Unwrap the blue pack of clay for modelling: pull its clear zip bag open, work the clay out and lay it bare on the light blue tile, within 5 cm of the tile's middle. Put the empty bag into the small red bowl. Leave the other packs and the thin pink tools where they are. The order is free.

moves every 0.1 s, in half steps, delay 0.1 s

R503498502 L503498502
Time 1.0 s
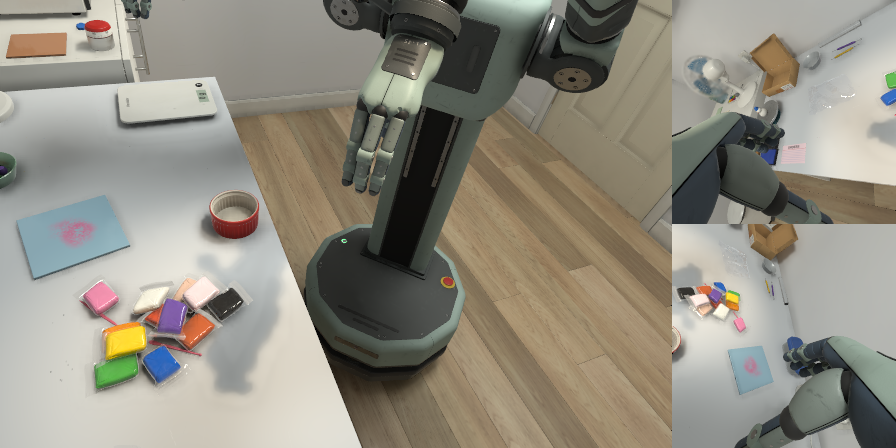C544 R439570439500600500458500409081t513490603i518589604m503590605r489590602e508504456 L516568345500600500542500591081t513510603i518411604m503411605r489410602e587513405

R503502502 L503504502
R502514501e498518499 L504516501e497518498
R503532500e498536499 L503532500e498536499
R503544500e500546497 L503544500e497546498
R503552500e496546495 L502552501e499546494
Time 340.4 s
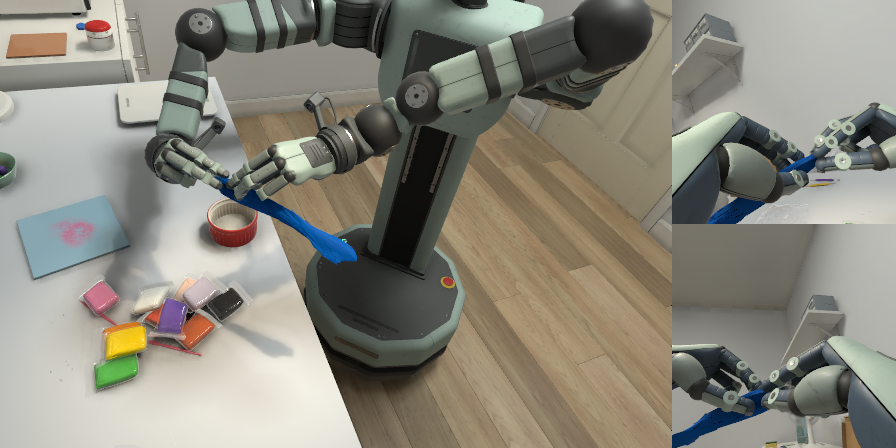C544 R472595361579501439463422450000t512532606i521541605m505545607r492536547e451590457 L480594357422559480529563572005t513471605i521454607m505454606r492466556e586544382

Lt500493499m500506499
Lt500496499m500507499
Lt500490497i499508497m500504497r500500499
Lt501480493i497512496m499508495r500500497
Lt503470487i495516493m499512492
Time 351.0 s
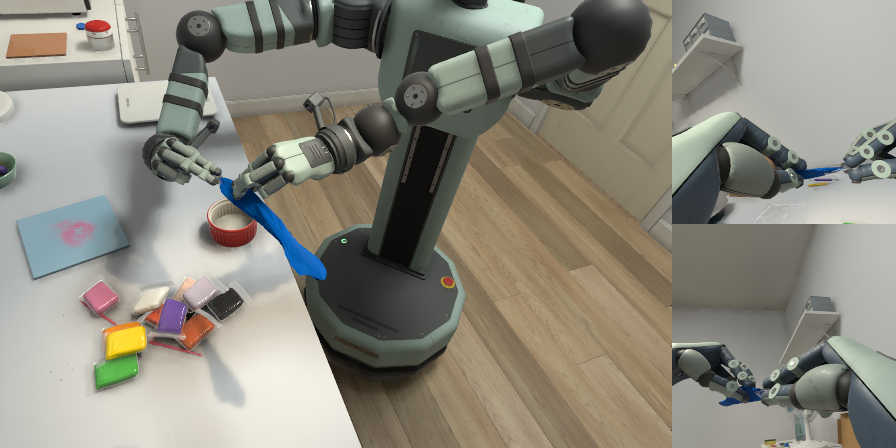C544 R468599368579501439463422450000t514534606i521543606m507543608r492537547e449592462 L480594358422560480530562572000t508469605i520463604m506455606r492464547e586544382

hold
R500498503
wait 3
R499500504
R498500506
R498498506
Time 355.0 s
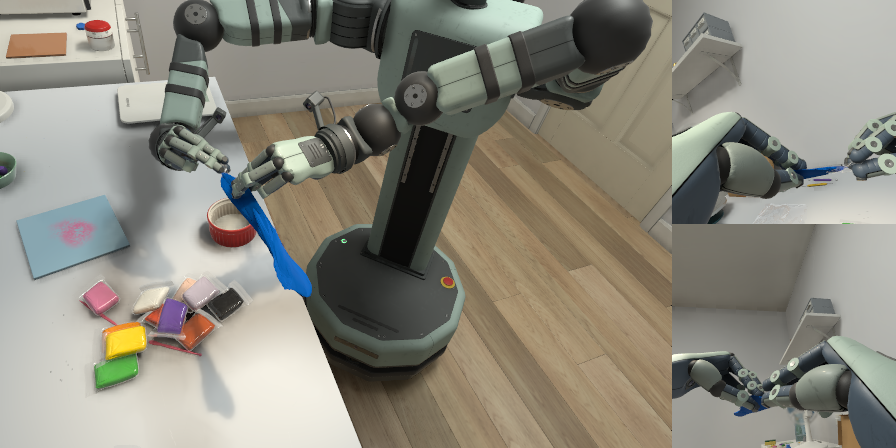C544 R470596371579501439462422450000t512533606i520542606m507542607r492537547e448589466 L480594358422560481530562573000t508468605i520464603m506455607r492464547e586544382

hold
R505494504504500498500
R503494502515500489500
R503496502524498480500 Li496509495
R502498501529500477500
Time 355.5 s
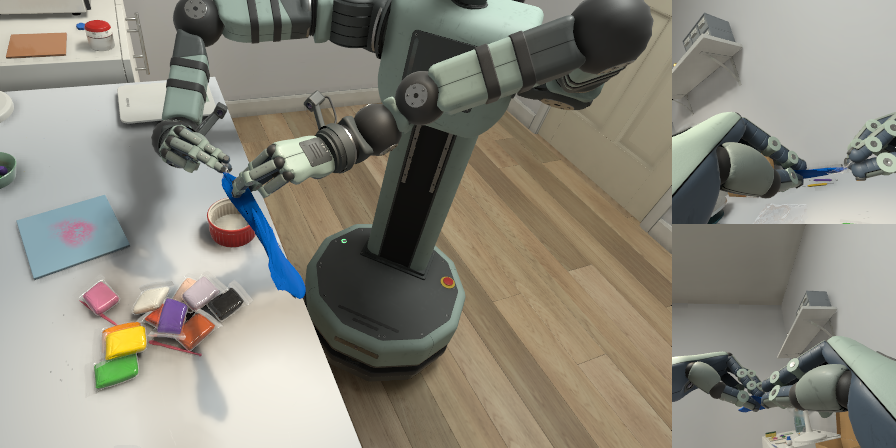C544 R471596371579501439455433440000t512533606i521541605m507542607r492537547e447587469 L480594358422559481529562572000t508468605i519463604m507454607r492464547e586544382

R502498501531500478500 Li496509495
R502498501531500478500 Li496510495
R502498501531500478500
R502498501531500478500
R502498501531500478500
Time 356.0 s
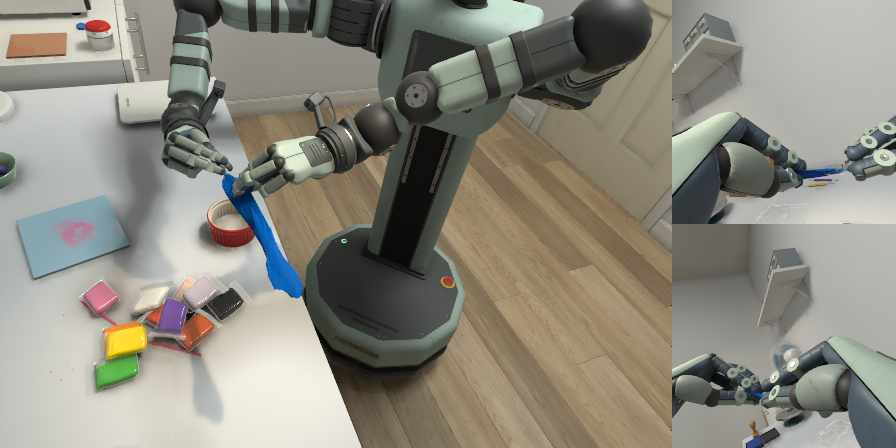C544 R470596370579501439444463426000t512533606i521541605m507542607r492537547e446581478 L480594358422559481529562572000t508468605i519464603m507454607r492464547e586544382

R500498500531500478500
R500498500531500478500
R502498501531500478500
R502500501531500478500
R501500498531500478500
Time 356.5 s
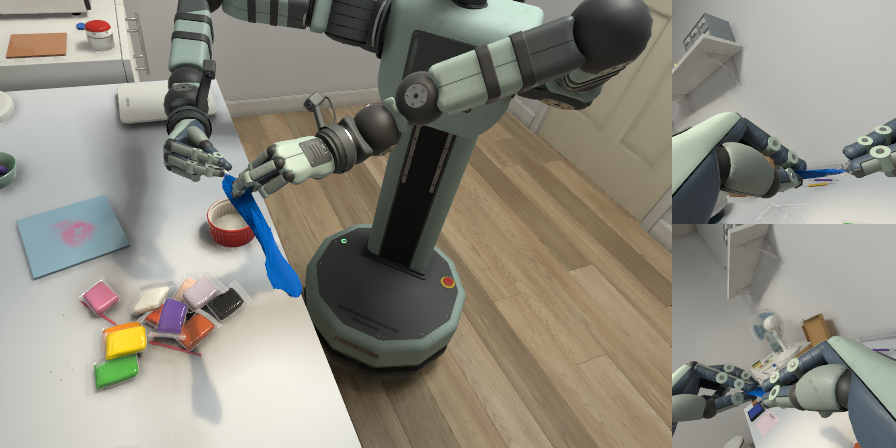C544 R470597370579501439439493421000t512533606i521541605m507542607r492537547e446577484 L480594358422559481529562572000t507468605i519464603m507454607r492464547e586544382

R501498498531500478500
R500498500531500478500e501492508
R502500501530500479500
R502500501531500478500
R501498498531500478500
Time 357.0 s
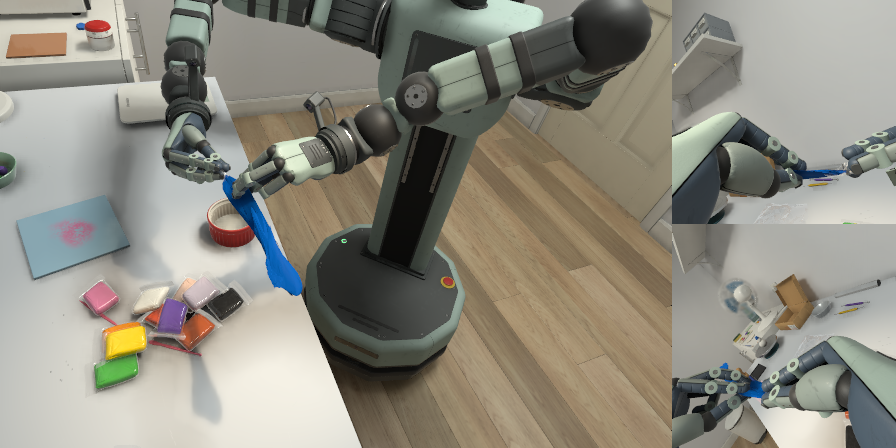C544 R469597369579501439441528424000t512532606i521541605m507542607r492537547e447574486 L480594357422560480529562572000t507468605i519464603m507454607r492464547e586544382

R501498498531500478500
R502498501524500483500
R502498501513500492500 Lt508471487
R502498501504500498500
hold
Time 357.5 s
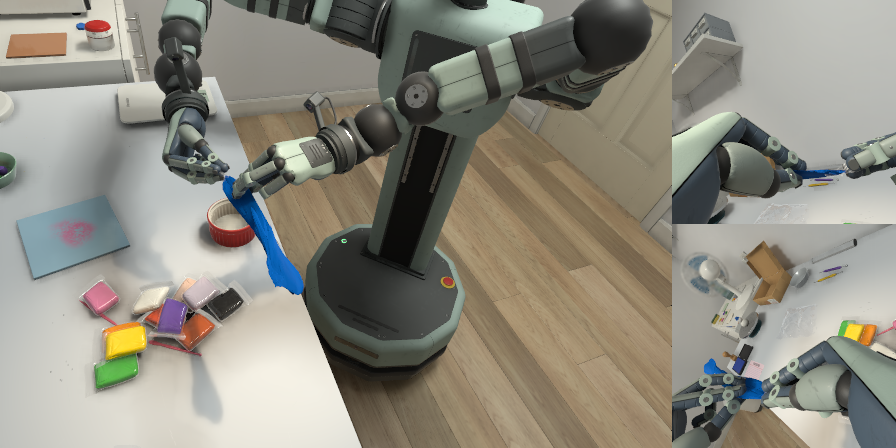C544 R469597368579501439446548431000t512533606i521541605m507542607r492537547e447571485 L480594357422560480529562572000t507468605i519464603m507454607r492464547e586544382

hold
Rt502522493i497492497m497490494r500500501
Rt501512496i499500499m498498496r500499503
Rt501498499i500510501m499508498r500499504
Rt501488499i500511500m500513498r500498506
Rt502488498i500515500m500513499r500499505
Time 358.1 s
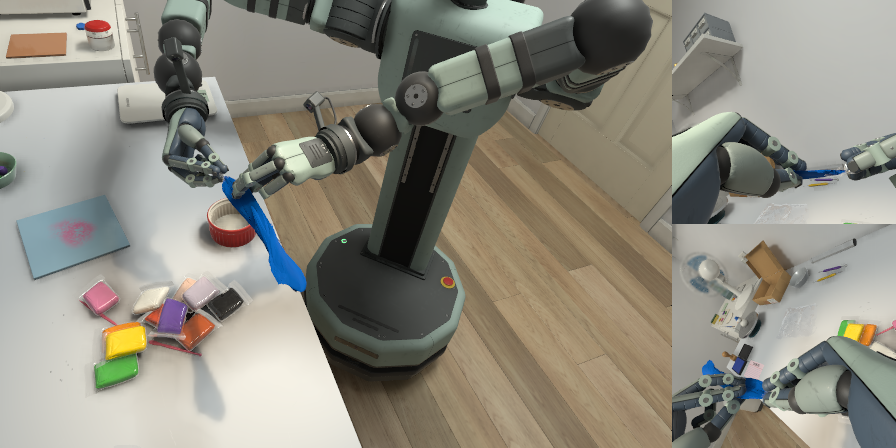C544 R469597368579501439446548431003t512532605i520546607m506549605r492535551e447571485 L480594357422560480529562572000t507467605i519464603m507454607r492464547e586544382

Ri499511499m500508500r500499504
Rt500497499i499506499m500502500r500499503
Lm496517490
Li497507496
hold
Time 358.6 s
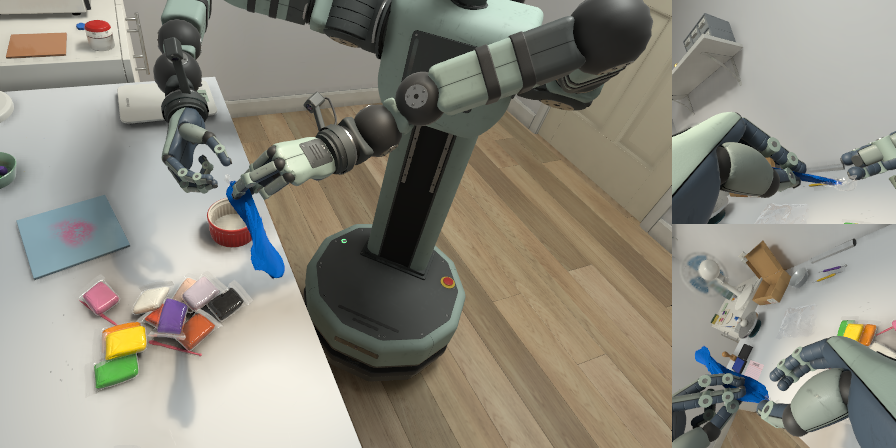C544 R469597369579501439446548431020t513523604i519556605m506556605r492533556e447571485 L480594357422560480529562572000t506467604i518466603m507454607r492464547e586544382

hold
R504498501499500502500 L503498502501498498500i497508496
R508494499490498507500 L509494501509494494500
R515488496479496512500 L516488499519488491500m497518490
R521486495475494514500 L520484497523482489500
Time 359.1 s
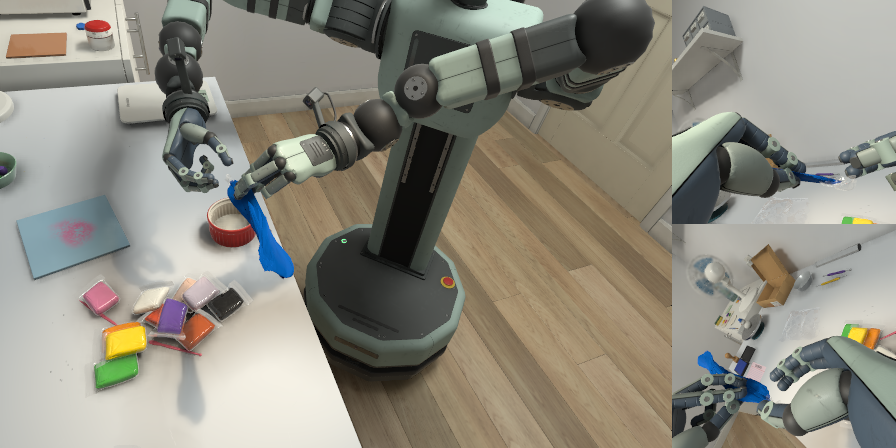C544 R471596368580500440445540427020t513523604i519556605m506556605r492533556e447572485 L482593357425564481528556578000t505467604i518466603m507454607r492464547e588544382

R519486494477494515500 L520486497521482488500
R519486494476494517500 L518486498522482486500
R519486494474494516500 L518486498524482488500
R519486494475494514500 L518486498524482488500
R519486494475496514500 L521486498522482486500
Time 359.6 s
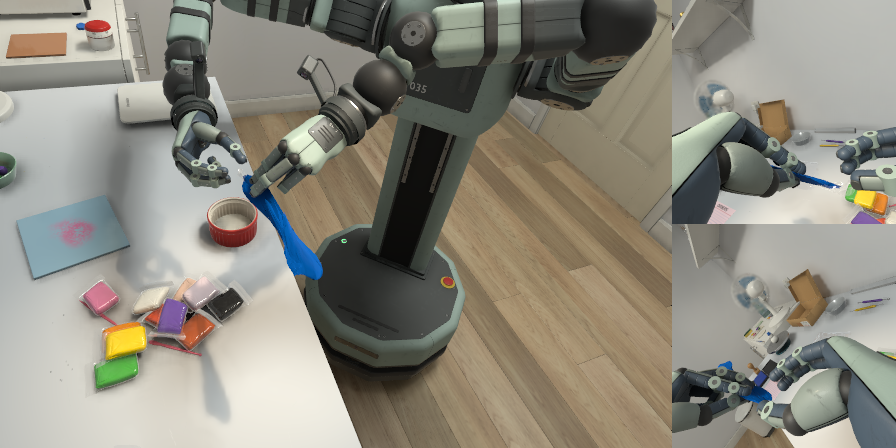C544 R475593366583499445445514418020t513523604i519556605m506556605r492533556e447573481 L486590356436576485520535592000t505466604i518466602m507453608r492464547e587541385

R519486494474496516500 L521486498522484486500
R519486494474494516500 L520486497523484489500
R519486494475494514500 L520488497523482489500e484498508
R519486494475494514500 L518488498522482486500
R519486494477494515500 L520488497522484486500
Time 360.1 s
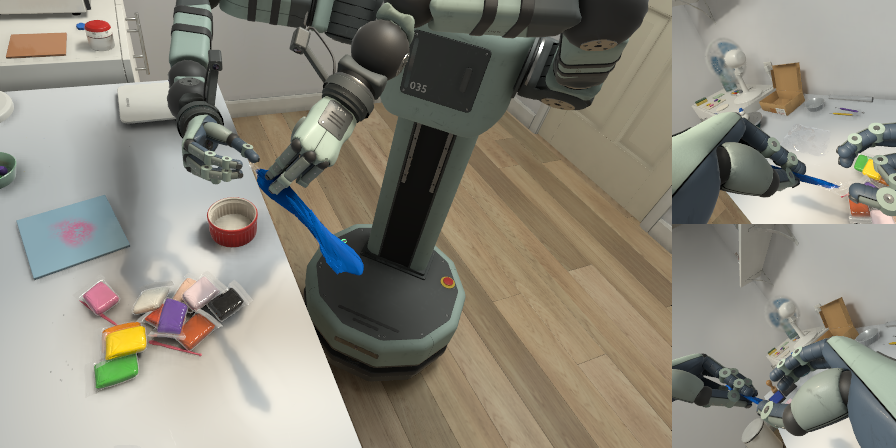C544 R480589364586499449449487415020t513523604i519556605m506556605r492533556e447575475 L492588356448585493507513599000t505466604i518466602m507453608r492464547e584539388

R516488494478496514500 L517488497521484488500
R512490497484498508500 L513490499515490493500
hold
R503498502
L504498501
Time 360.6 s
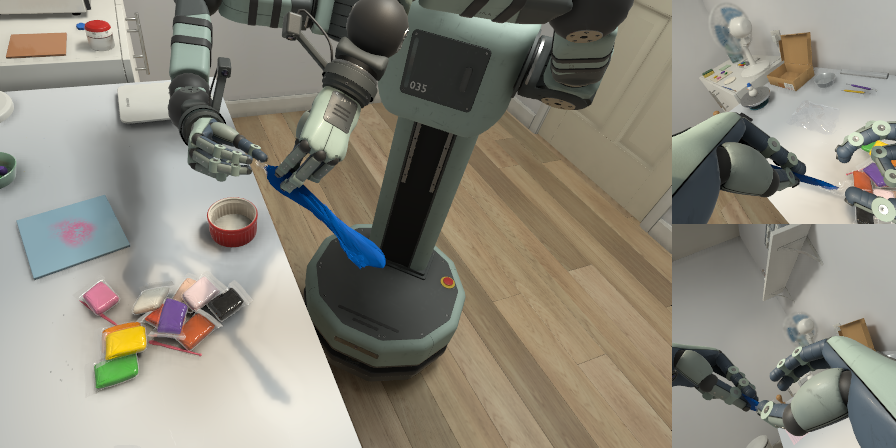C544 R482588363587500451453474416020t513523604i519556605m506556605r492533556e447576472 L494586355453588498501502600000t505466604i518466602m507453608r492464547e582538390

hold
hold
R508504506e499510502
R513508509
R515508503
R517504497
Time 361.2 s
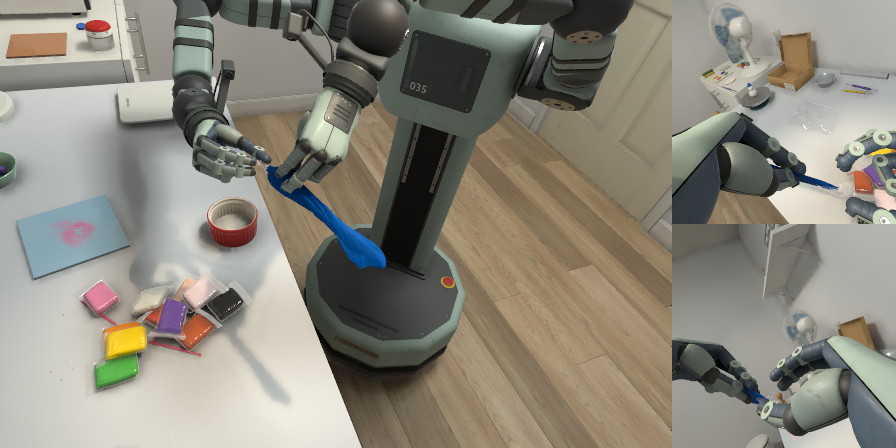C544 R483590364587500451452474416020t513523604i519556605m506556605r492533556e447577473 L494586355453588498501502600000t505466604i518466602m507453608r492464547e582538390

R519502491
R517502490
R515500489
R514498491
hold
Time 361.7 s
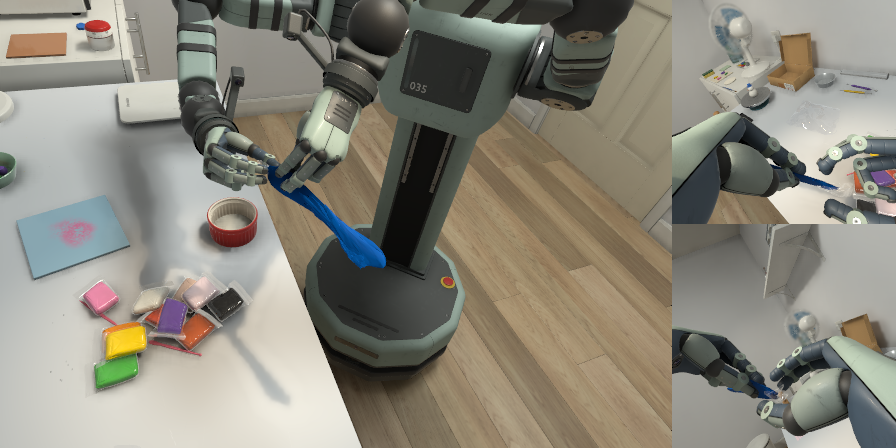C544 R487590361587500451452474416020t513523604i519556605m506556605r492533556e447577469 L494586355453588498501502600000t505466604i518466602m507453608r492464547e582538390

R506498499
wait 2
R503498500
R505498496
hold
R504498501
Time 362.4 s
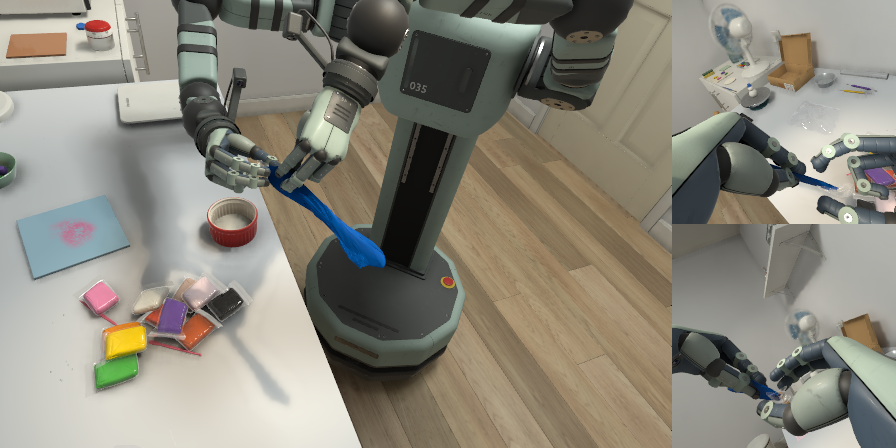C544 R488590360587500451453474416020t513523604i519556605m506556605r492533556e448577468 L494586355453588498501502600000t505466604i518466602m507453608r492464547e582538390

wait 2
Rm500498500
Rt500504500i500496500m500495500
hold
Rm500495500
Rt500503500i500496500m500495500
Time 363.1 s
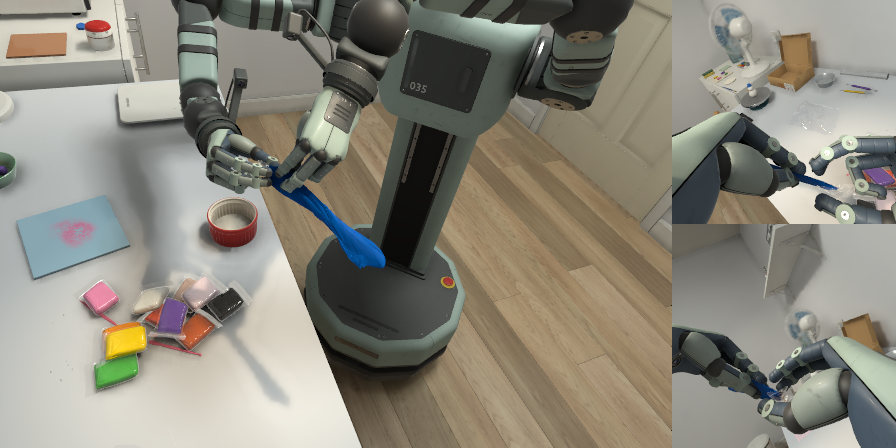C544 R488590360587500451453474416013t513526604i519553605m506551605r492533556e448577468 L494586355453588498501502600000t505465604i518466602m507453608r492464547e582538390

Rt500503500i500496500m500495500
Rt500503500i500496500m500495500
Rt500503500i500496500m500495500
Rt500504500i500496500m499494499
Rt500505500i500496500m499493499
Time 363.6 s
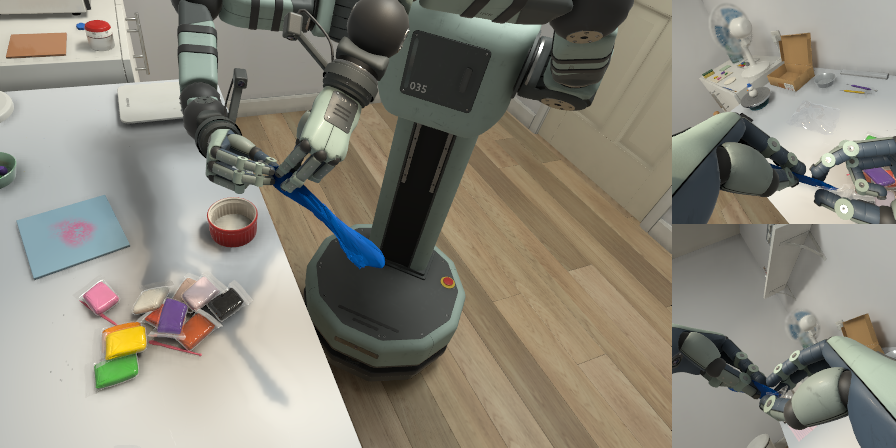C544 R488590360587500451453474416006t513528605i520547605m506546606r492533556e448577468 L494586355453588498501502600000t505465604i518466602m507453608r492464547e582538390

Rt500506500i500495500m500493499
Rt500502500i500495500m500495499
Ri500494499m500498498
Rt500507498i500496499m499495498
Rt500513497i499497499m499493497r500500499
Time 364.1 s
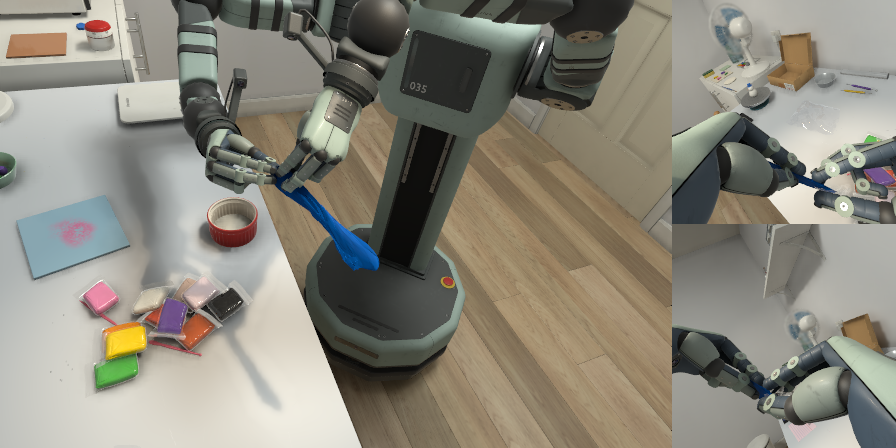C544 R487590360587500451452474416004t513526606i520543606m506543607r492533556e448577468 L494586355453588498501502600000t505465604i518467602m507453608r492464547e582538390

Rt501517495i498495498m499491496r500500497
Rt501517495
Rt501517495m498491496
Rr500500498
Rr500500498
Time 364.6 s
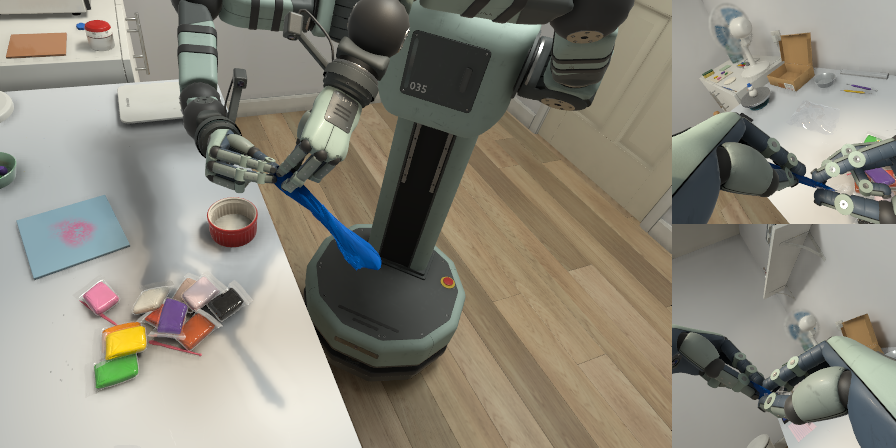C544 R487590360587500451452474416002t513528606i520543606m505542607r492534552e448577468 L494586355453588498501502600000t505465604i518467602m506454608r492464547e582538390

Rr500500498
Rr500500498
Rr500500498
Rr500500498
Rr500501498
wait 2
Rr500501499
